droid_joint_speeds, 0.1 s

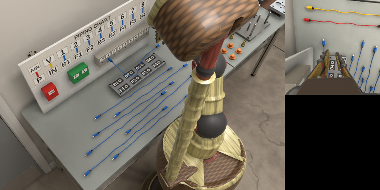R joints 18 33 24 72 -2 50 53, 685 -220 118, 0 -4 -100, -94 -35 1, 23. Torso joints 266. Base. Camera -272 497 1287, 48 -30 -83, -50 -86 2

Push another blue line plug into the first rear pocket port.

[0.03, 0.51, -0.15, -0.50, 0.01, 0.13, -0.04, 0.83, 0.000, 0.000, 0.000, 0.00]
